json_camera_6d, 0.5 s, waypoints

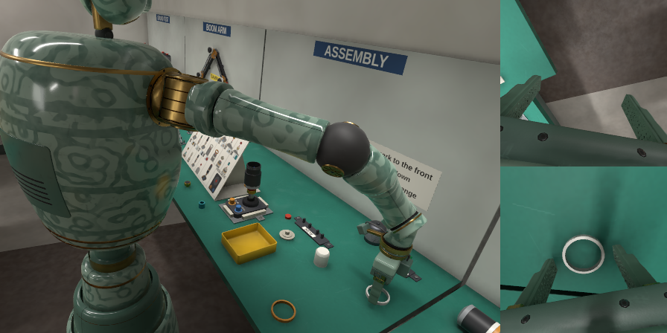R 326 308 793, -8 90 44, 64 -29 71, 77. L -521 -188 1306, -8 89 44, -99 -12 6, 110. Base. Camera 623, 8 -90 -44
{"right": {"position": [0.326, 0.308, 0.793], "rotation": [-0.764, -0.335, 0.551, 0.640, -0.290, 0.711], "gripper": 0.077}, "left": {"position": [-0.521, -0.188, 1.306], "rotation": [-0.101, 0.431, -0.897, -0.991, -0.118, 0.055], "gripper": 0.110}, "base": [0.000, 0.000, 0.000]}

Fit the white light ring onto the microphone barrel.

{"right": {"position": [0.324, 0.318, 0.799], "rotation": [-0.766, -0.333, 0.550, 0.638, -0.292, 0.712], "gripper": 0.052}, "left": {"position": [-0.521, -0.188, 1.306], "rotation": [-0.101, 0.431, -0.897, -0.992, -0.118, 0.055], "gripper": 0.110}, "base": [0.000, 0.000, 0.000]}
